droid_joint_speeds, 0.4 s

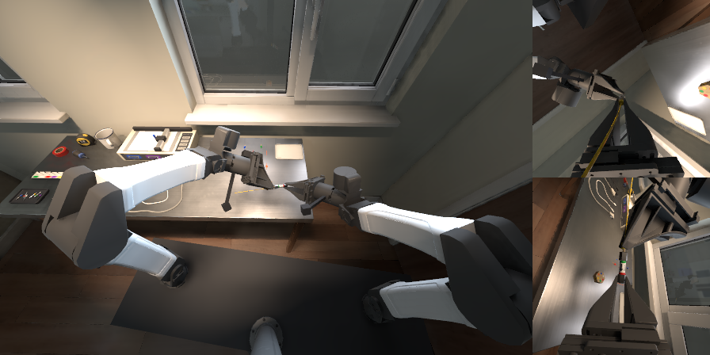R joints 26 -1 144 -26 59 105, 361 -18 206, 47 79 -39, 60 4 80, 12. L joints 21 -1 121 14 41 26, 338 41 223, 17 -87 -46, 38 49 -78, 8. Camera 26 10 716, 58 8 -81, 14 -99 0

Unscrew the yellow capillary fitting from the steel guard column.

[0.11, 0.41, 0.50, -1.65, 0.33, 0.15, 0.97, -0.22, 0.33, 0.73, -1.79, -0.59, 2.46, 1.00]
